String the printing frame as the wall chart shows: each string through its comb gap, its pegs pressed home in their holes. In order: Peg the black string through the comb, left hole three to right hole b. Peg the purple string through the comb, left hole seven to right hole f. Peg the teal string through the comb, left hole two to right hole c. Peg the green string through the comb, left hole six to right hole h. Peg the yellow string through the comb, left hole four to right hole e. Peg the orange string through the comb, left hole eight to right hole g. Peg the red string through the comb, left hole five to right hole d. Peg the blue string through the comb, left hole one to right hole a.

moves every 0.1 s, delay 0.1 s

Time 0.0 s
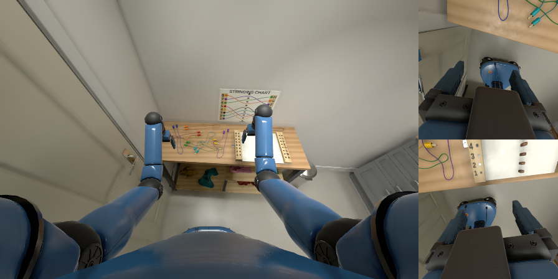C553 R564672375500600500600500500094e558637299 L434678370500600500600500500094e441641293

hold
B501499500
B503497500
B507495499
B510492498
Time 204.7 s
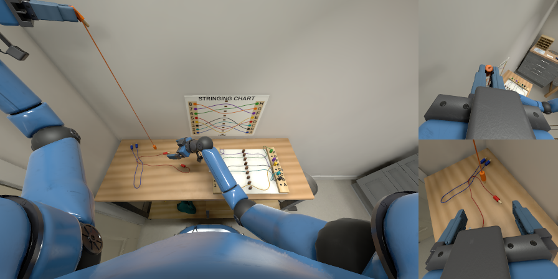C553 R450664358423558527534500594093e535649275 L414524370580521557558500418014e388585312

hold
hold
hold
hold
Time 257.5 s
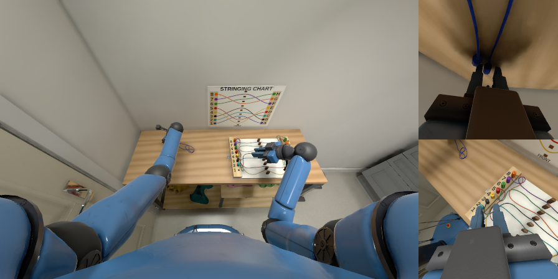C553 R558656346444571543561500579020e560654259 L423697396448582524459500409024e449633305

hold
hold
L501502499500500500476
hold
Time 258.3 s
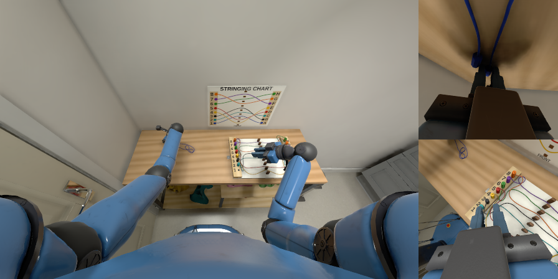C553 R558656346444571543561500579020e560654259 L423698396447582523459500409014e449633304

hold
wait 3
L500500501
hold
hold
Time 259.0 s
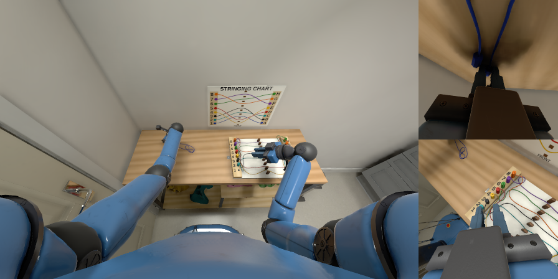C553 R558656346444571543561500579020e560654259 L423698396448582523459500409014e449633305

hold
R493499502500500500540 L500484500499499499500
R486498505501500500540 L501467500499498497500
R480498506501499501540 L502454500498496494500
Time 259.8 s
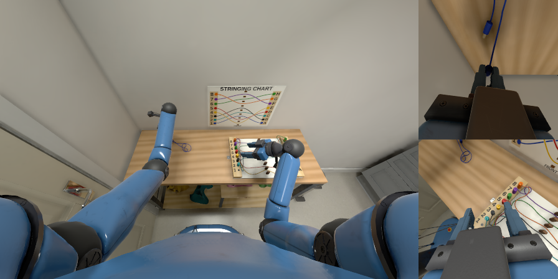C553 R544655351442569543560500580076e558655259 L426666396464593511473501404014e446626311

R474499509 L510441501498484500500
R474499508501499501500 L510451506502483505500
R474499508502499502500 L509462512506485504500
R475500508 L506476515507489491500
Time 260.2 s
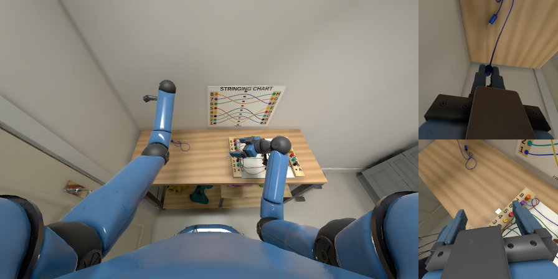C553 R531655355440567543558500581094e555654261 L431643400462592505498505400014e449615320

R474501508501499501500 L505485515508493477500
R472500509501499501500 L503487513507495471500
R472501509501499502500 L503486510506497469500
R474501508 L505484506506498468500
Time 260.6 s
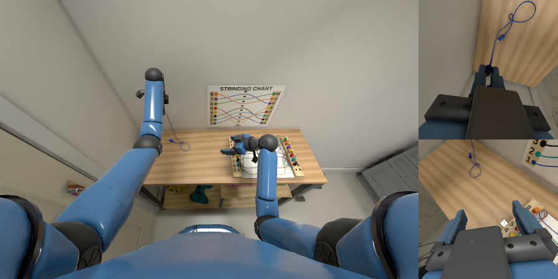C553 R519655359438565543557500582094e554654263 L433637405504599513509513401014e440609323

R475501508501499501500 L506481503505499468500
R475502508501499502500 L506480499504499469500
R475503508 L506479495503499468500
R475503508501499501500 L504479492502500468500
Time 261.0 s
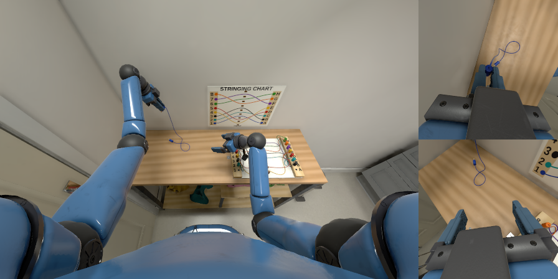C553 R507657363436564543556500583094e551653265 L435628404548586518517512402014e427608322

R474503508502499501500 L501476489501500468500
R474503508 L499472486501499468500
R474504508501499502500 L498466484500498469500
R475504508 L498453485500494476500
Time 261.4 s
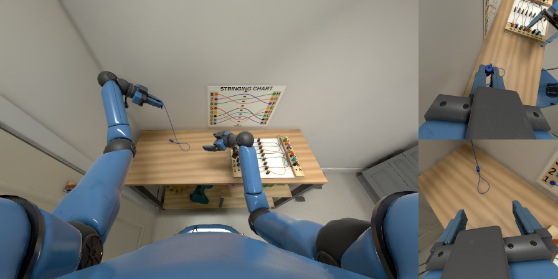C553 R496659367434562543555500584094e549652268 L435615398580556521523503403014e417610318

R476504508501499502500 L500442487500490484500
R476505508 L504437491499488493500
R475505508501499501500 L507436495499487499500
R475505508501499501500 L507435498501487498500
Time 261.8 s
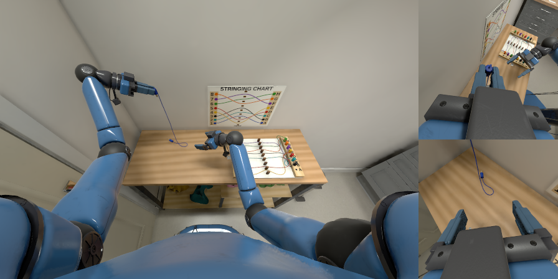C553 R486660371433560543554500584094e545651273 L436590395580550534539500408014e414610317

R476506508501500502500 L505435500504487494500
R477506508501500502500 L502432500507489489500
R479506506501499501500 L500431499509492486500
R482504505 L499432499508494487500
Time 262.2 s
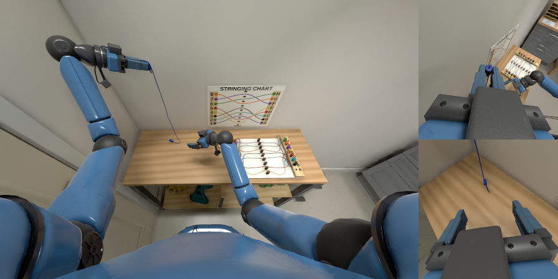C553 R475663374431558543553500585094e542650276 L437561395579535551554500416014e411603320

R486503504 L500433499506496490500
R493502502 L501439499504498493500
L501447499503499496500
L501456499502499498500
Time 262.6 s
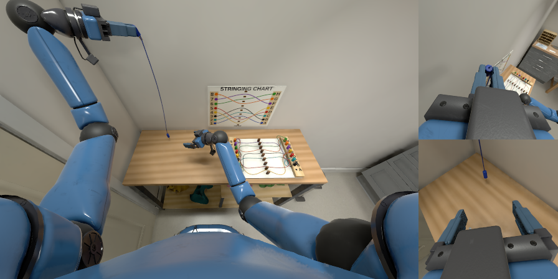C553 R472664375431558543553500585094e540649277 L438531395580522556558500418014e408588324

L500464499502499498500
L500479499
hold
hold
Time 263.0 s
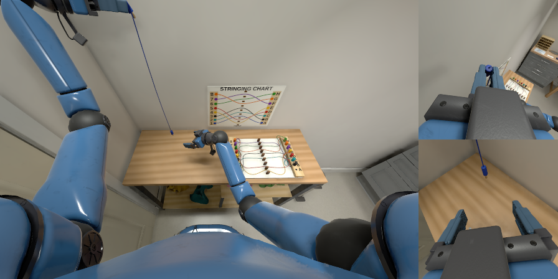C553 R472664375431558543553500585094e540649277 L438524395580520557558500419014e407581325

hold
hold
hold
hold
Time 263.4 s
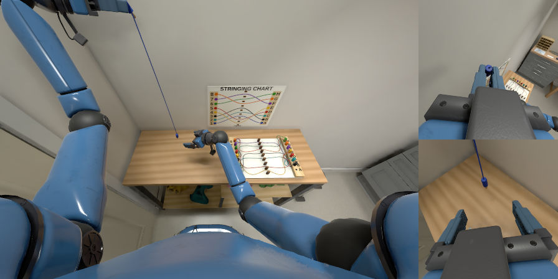C553 R472664375431558543553500585094e540649277 L438524395580520557558500419014e407582325

hold
R500500501
hold
R500499500
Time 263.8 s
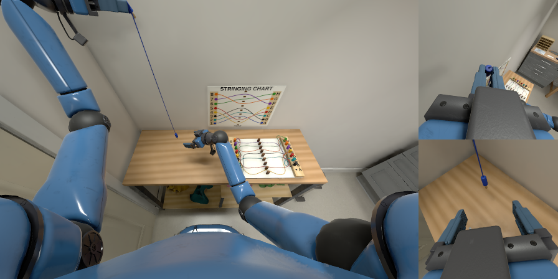C553 R472664376431558543553500585094e540649277 L438524395580520557558500419014e407582325

hold
hold
hold
hold
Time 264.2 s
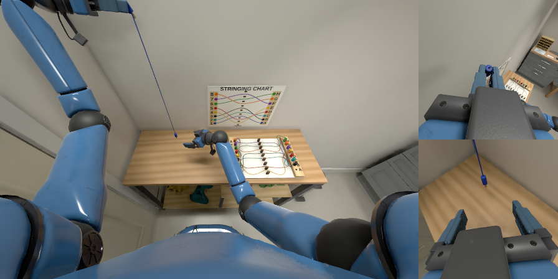C553 R472664376431558543553500585094e540649278 L438524395580520557558500419014e407582325

hold
hold
hold
hold
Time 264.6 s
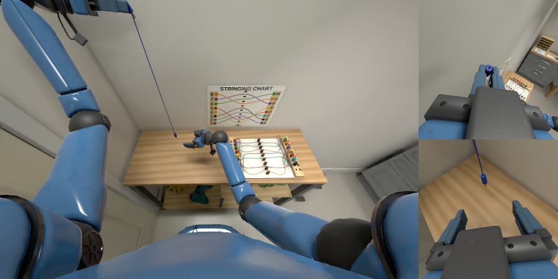C553 R472664376431558543553500585094e540649277 L438524395580520557558500419014e407582325

hold
hold
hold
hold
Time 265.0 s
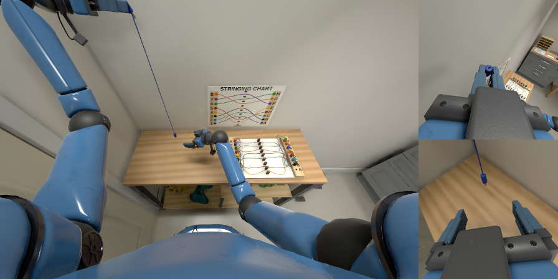C553 R472664376431558543553500585094e540649277 L438524395580520557558500419014e407582325

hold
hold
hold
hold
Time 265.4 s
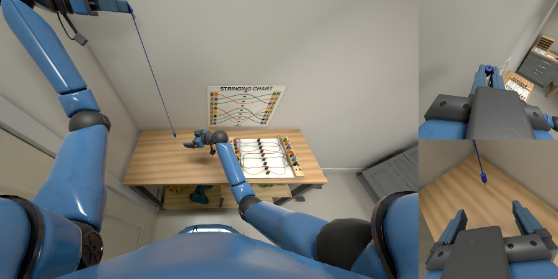C553 R472664376431558543553500585094e540649277 L438524395580520557558500419014e407582325

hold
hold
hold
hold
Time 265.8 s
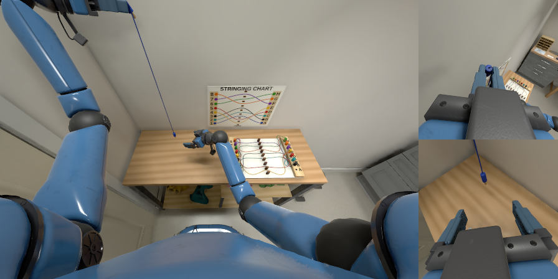C553 R472664376431558543553500585094e540649277 L438524395580520557558500419014e407582325

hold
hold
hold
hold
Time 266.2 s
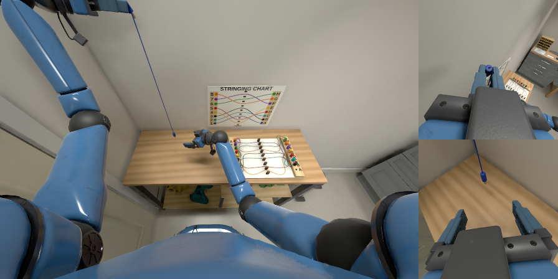C553 R472664376431558543553500585094e540649277 L438524395580520557558500419014e407582325

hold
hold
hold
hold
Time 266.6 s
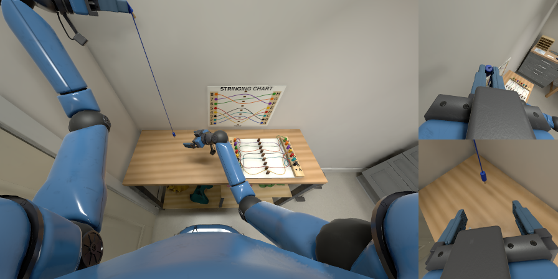C553 R472664376431558543553500585094e540649277 L438524395580520557558500419014e407582325

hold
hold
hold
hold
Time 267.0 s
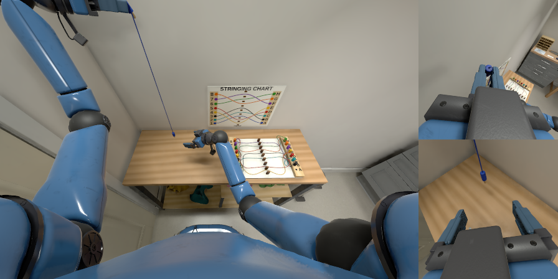C553 R472664376431558543553500585094e540649277 L438524395580520557558500419014e407582325

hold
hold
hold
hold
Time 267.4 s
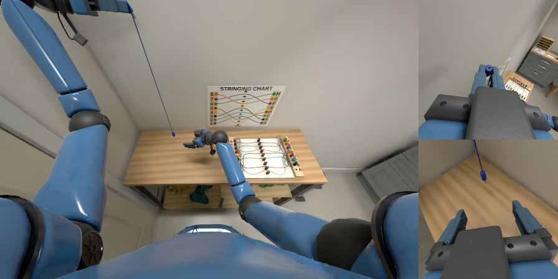C553 R472664376431558543553500585094e540649277 L438524395580520557558500419014e407582325

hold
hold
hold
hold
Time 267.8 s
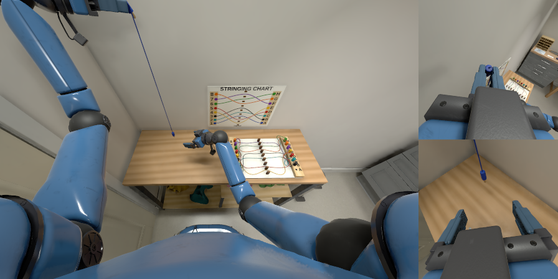C553 R472664376431558543553500585094e540649277 L438524395580520557558500419014e407582325

R491503505500500501468
R480506511
R471509517
R465510520
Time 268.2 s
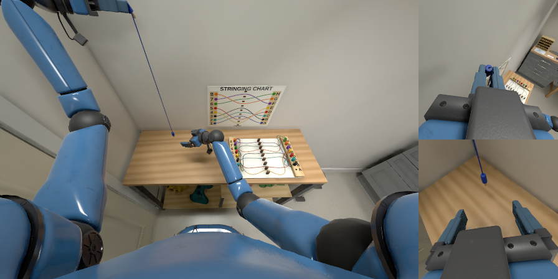C553 R462668382430557543553501585080e536646283 L438524395580520557558500419014e407582325

R462510522
R461510522501500500500
R466508519
R472505516 L501499499
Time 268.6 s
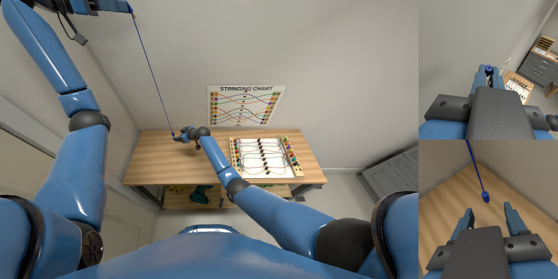C553 R447672390430557543552500585062e526636294 L438524395580520557558500419014e408582325

R479503513
R486501508
R493500504
hold
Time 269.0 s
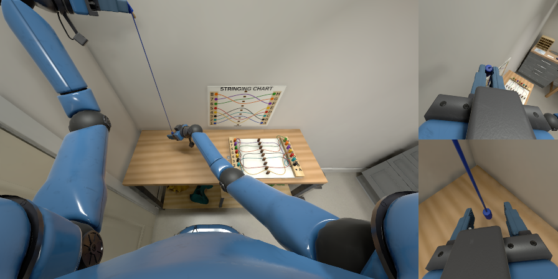C553 R441673394430557543553500585062e521630300 L438524395580520557558500419014e408582325

hold
hold
R501500498500500500460
R502500497499500500460
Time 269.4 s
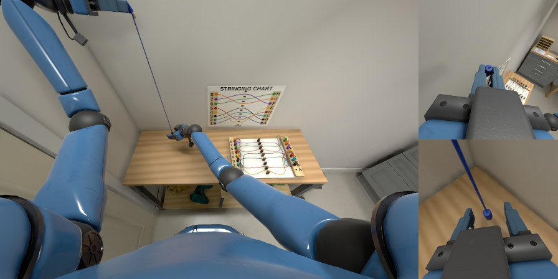C553 R441673394430557543553500585062e521630299 L438524395580520557558500419014e408582325

R501500498499500500460
hold
hold
R500500500501500500460
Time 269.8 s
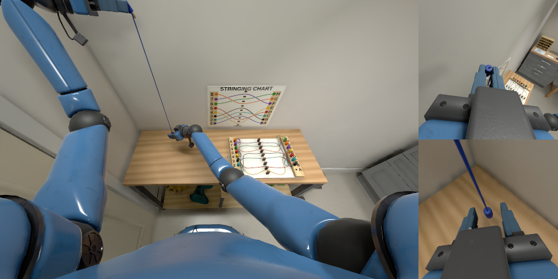C553 R441673393430557543553501585026e521630299 L438524395580520557558500419014e408582325

R501500500501500500466
hold
hold
hold
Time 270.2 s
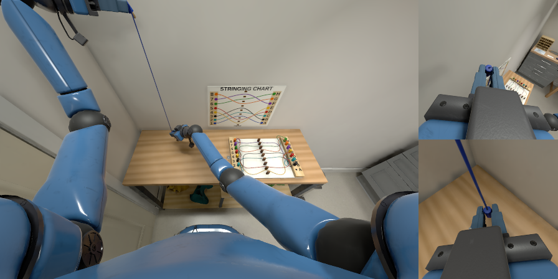C553 R441673393430557543553500585015e522631299 L438524395580520557558500419014e408582325

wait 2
R501498499 L501501498
R509492496500501500500 L505508495499500501500
R519484493499502500500 L510516491498500502500
R531477489500503500500 L515524487498499503500
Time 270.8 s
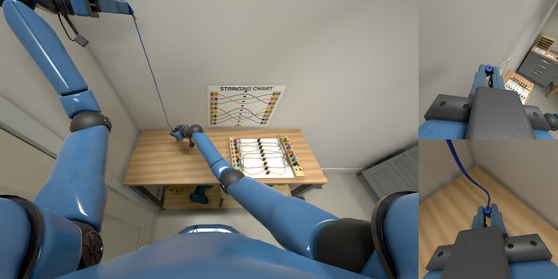C553 R445669392431557544554500584014e525634296 L440528392579522557558499419014e409585325

R540473485500504500500 L519530483498498504500
R548471482500504500500 L524533480498499504500
R553470481500504500500 L525535478497499504500
R556473480500505500500 L526536478496498504500
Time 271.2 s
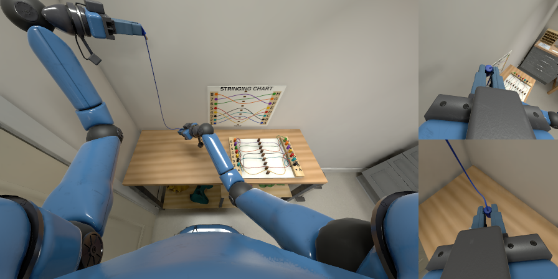C553 R466657384434557549559500580014e535644285 L449543384576529558561500421014e415600323

R557475480500505500500 L527535479497498504500
R559478481500504500500 L527534479497499503500
R560480481499504500500 L528534479497499503500
R561482482499504500500 L528533480497499504500
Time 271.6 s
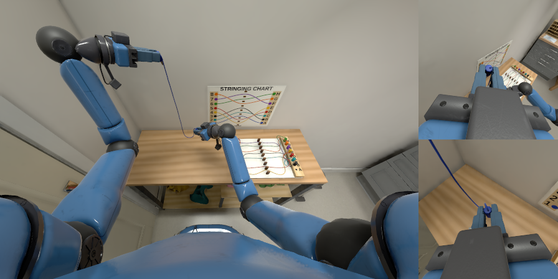C553 R488648376437557553564500576014e545650275 L460556376573534559563500422014e425614318

R561483483500504500500 L528533480497499504500
R562485483500504500500 L529533481497498503500
R563487483500504500500 L529533482497498503500
R564489485500504500500 L529534483497499503500
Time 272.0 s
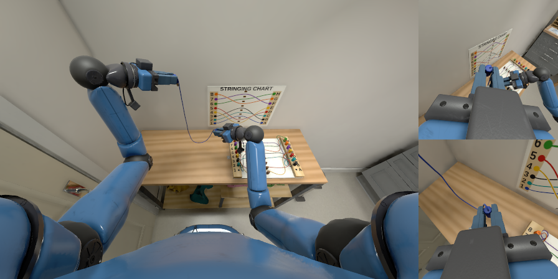C553 R516641368441557557569500572014e553653268 L472571367569540560565500424014e436626311

R564490486500504499500 L529533484497499503500
R564492487499504499500 L530533485497499503500
R565493488499504500500 L530534486497498503500
R566495489500504500500 L530534487497498503500
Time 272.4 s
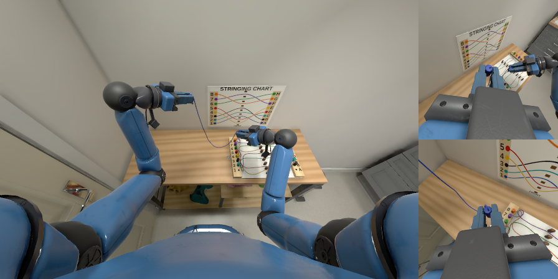C553 R548636361445558560574501567014e560653267 L487588360566547559567500426014e448637300

R566496490500504499500 L530534488497499503500
R566497491500504499500 L530534489497499503500
R566498492500503500500 L529535490498499502500
R567500493500503500500 L529536492498499502500
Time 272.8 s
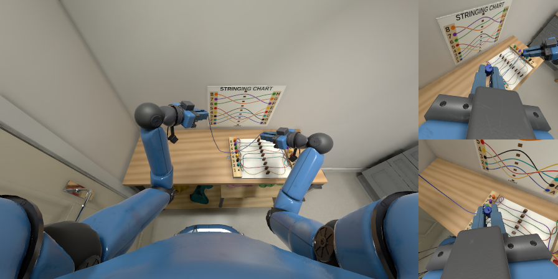C553 R577635356448558563578500563014e570651268 L501604355562552558569500427014e455645286

R567501494500503500500 L529535493498499502500
R567502496500503500500 L530535494498499502500
R567504497500503499500 L530536495498499502500
R566505498500503499500 L529536496499499502500
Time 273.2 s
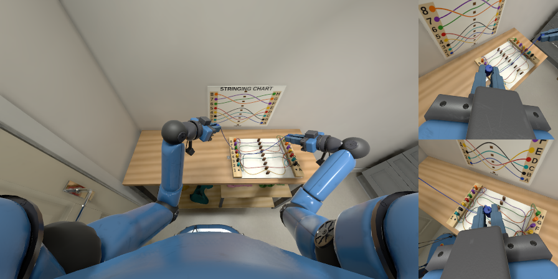C553 R602636354451558565580500560014e584646272 L512618352560555558570500428014e458650273

R565505498 L528536497499499501500
R560505499 L526533498
R552505500500502499500 L523528499
R541504500 L518523499500500501500
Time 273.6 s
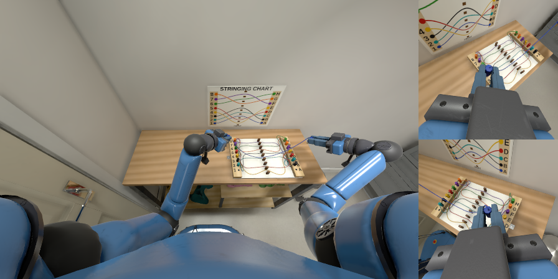C553 R629639353452558566581500559014e599637274 L524634351558557558571500429014e458652265

R530502499 L513517499
R517501499 L506509499
L501503500
hold
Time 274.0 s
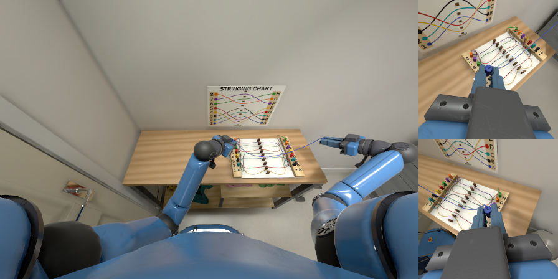C553 R640640353453558567582500558014e604634275 L529640351558558558570501429014e458653264

hold
hold
hold
R500499500
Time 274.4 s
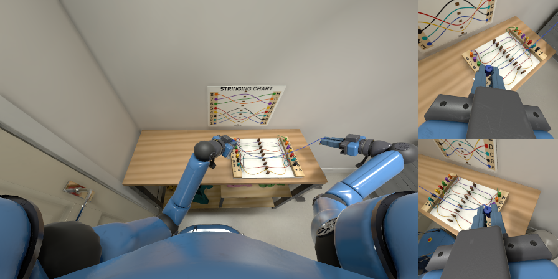C553 R640640353453558567582500558014e604634275 L529640351558558558570500429014e458653264

hold
hold
hold
hold
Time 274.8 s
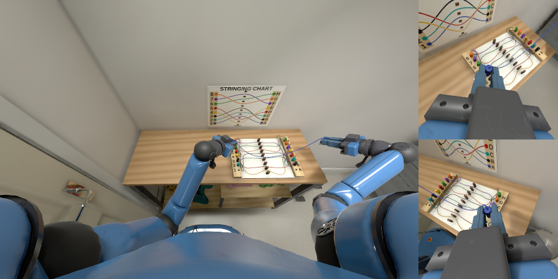C553 R640639353453558567582500558014e604634275 L529640351558558558570500429014e458653264

hold
hold
hold
hold
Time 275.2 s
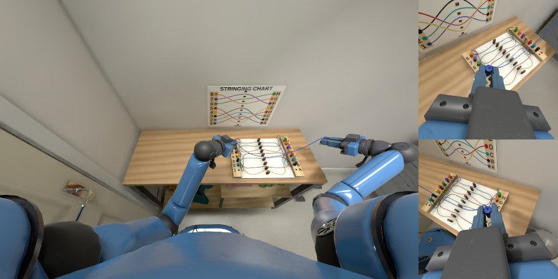C553 R640639353453558567582500558014e604634275 L529640351558558558570500429014e458653264

hold
hold
hold
R498512501 L503511500
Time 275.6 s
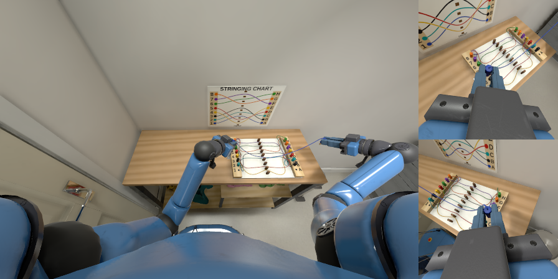C553 R640639353453558567582500558014e604634275 L529640351558558558570500429014e458653264

R495525501500499501500 L507523501
R490534501 L511531502500501499500
R485537501500498500500 L516534501500503499500
R474533499501497500500 L525532500500505500500
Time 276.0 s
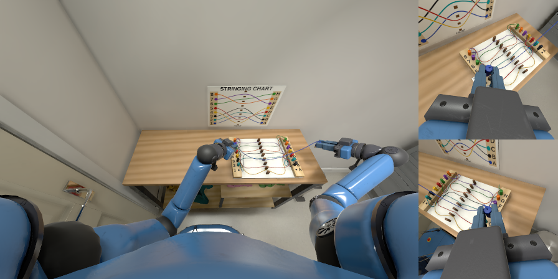C553 R637651353452557566581500559014e599638273 L533651352559557557570500428014e457654260

R464527498501496500500 L535526499500507500500
R459522496500494500500 L541521496500510500500
R458520493500493500500 L542520494500513500500
R463525488500491500500 L537525489500516499500
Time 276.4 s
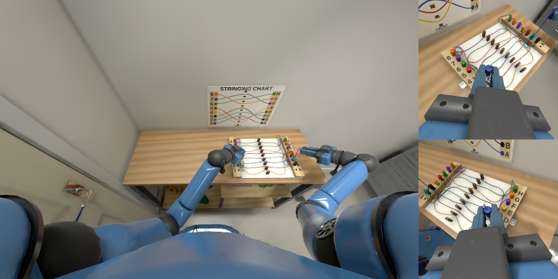C553 R621663352447557563576500565014e587645269 L549663351565558549560500420014e462652264

R472530483500489501500 L528529484500518499500
R488528479500488501500 L512528480500521500500
R505523478500488500500 L495523478500522500500
R525513483500490499500 L477513481500519499500
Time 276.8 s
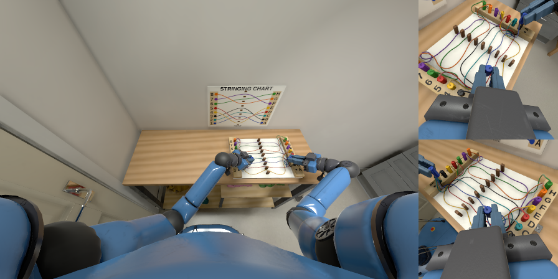C553 R613676343436556552563500578014e585647267 L557676342578558525531500405014e462652265

R537506490500493499500 L466503486500515499500
R533503495503495504500 L470501492500510500500
R521505497505497509500 L479503497499505500500
R511507497503498506500 L488506499
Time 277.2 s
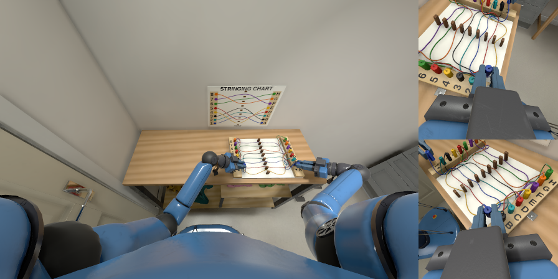C553 R626679340428549549556500583014e600637272 L545678338581557513516499401014e456653263

R504508497 L493509499
R501507497497500495500 L496509500
R500505498494501491500 L498507500
R499502500496501493500
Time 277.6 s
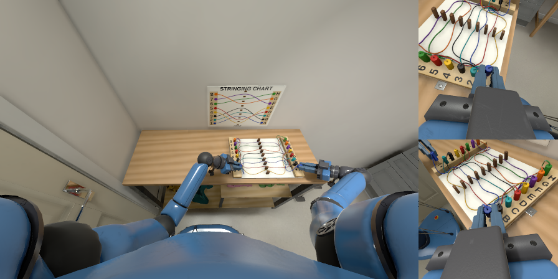C553 R627682339429553547555500583014e600638272 L543681338581557512515499401014e455653262

hold
hold
hold
hold
